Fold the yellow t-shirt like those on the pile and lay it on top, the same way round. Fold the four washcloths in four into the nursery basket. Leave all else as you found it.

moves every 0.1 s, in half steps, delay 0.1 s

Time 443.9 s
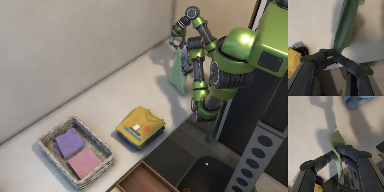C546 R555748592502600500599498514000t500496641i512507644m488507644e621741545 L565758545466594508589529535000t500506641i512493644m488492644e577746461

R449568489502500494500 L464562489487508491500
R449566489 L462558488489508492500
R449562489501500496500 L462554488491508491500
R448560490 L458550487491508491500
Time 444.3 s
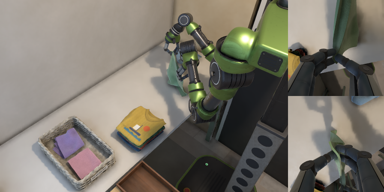C546 R548758591506600500599494515000t500496641i512507644m488507644e620742543 L560767543470595502591528529000t500506641i512492644m488493644e575746460

R446558489502500497500 L456548486493508493500
R445558488502500497500 L453546487493506493500
R445558488502500497500 L452546485493506493500
R443556487 L449546486493506493500
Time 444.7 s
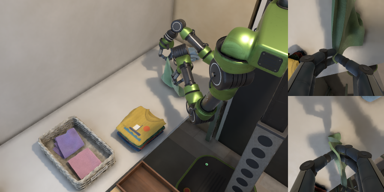C546 R540767589508600501599492514000t500496641i512507644m488507644e617741542 L554774542474597500593525525000t500506641i512492644m488493644e573746459

R442556489501500498500 L446546486496506492500
R440554487501500498500 L446546486496504492500
R440554487501500498500 L446546486497504493500
R439556486502500497500 L446544486499502492500
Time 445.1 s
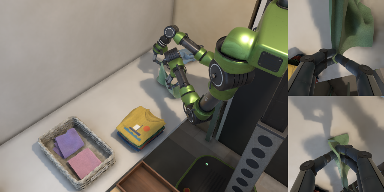C546 R531776587510600501598490514000t500496641i512507644m488507644e612739542 L546781540478597497595522521000t500506641i512492644m488493644e570746459

R436556487 L443544487499502492500
R434556486501498498500 L437546485500502490500
R430554485500498497500 L433548484500502490500
R430554485 L431548483501502488500
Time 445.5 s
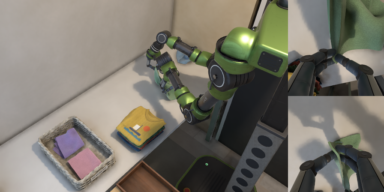C546 R522784585512599502598488514000t500496641i512507644m488507644e606735542 L538788538482598497596518520000t500506641i512492644m488493644e567745460

R430554485501500498500 L433546484501502488500
R433552487501500498500 L435544484504502488500
R439548486 L442540486504502488500
R449540489 L450538487502502490500
